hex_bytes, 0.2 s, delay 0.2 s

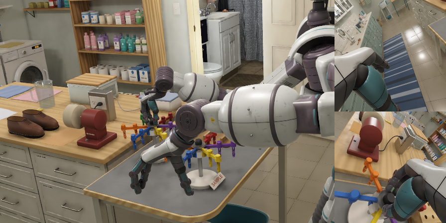R -144 757 1942, 1 100 0, -57 0 82, 34, tips 21 30 153, 34 85 154, 9 84 154. L -68 618 1065, 0 100 0, 94 0 -34, 119, tips 21 14 152, 30 -130 154, 6 -130 154. Base. Camera 952, -3 35 94, 100 9 0

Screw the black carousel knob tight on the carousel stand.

7FE7FA7F8809801313B63800800800800800800800800800800800800800800800000800800800800800800800800800800800800
